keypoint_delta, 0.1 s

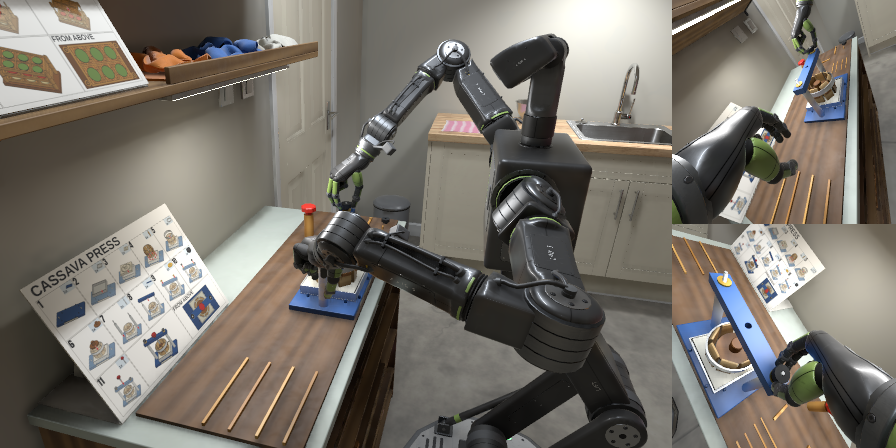R 28 480 1222, 0 100 -2, -96 0 -28, 22, tips 14 25 124, 24 62 125, 6 62 126, -10 43 56, -22 41 51. L -21 462 776, -8 97 25, 33 26 -91, 35, tips 15 -22 124, 24 -72 125, 6 -72 125, -10 -40 66, -21 -39 60. Base. Camera 699, 0 40 91, 100 0 0

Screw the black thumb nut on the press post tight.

R502501499488500491514500515t503513497i499493498m500491497r500500500l500500500 L501499501501502495498500504t500500500i500499500r500500500l501500499 B500500500
